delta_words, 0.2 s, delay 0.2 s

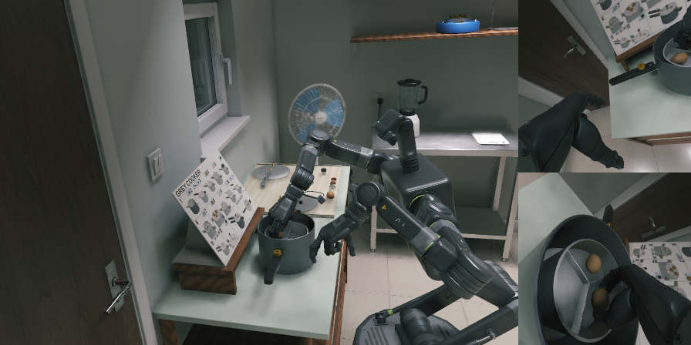R 14 810 1368, -29 94 19, -54 0 -84, 38, tips 15 20 124, 24 74 126, 6 71 125, -10 43 56, -22 42 51. L 168 708 1048, 0 100 0, 99 0 11, 96, tips 15 12 123, 24 -106 124, 6 -106 125, -10 -40 66, -22 -39 60. Base. Camera 911, -3 38 92, 100 7 0

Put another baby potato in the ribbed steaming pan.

R right 0 open 8t500497500i500504500m500506500r500497502l500499503 L right 0t500500500i500501500m500500500r500500501l500499500 B500500500
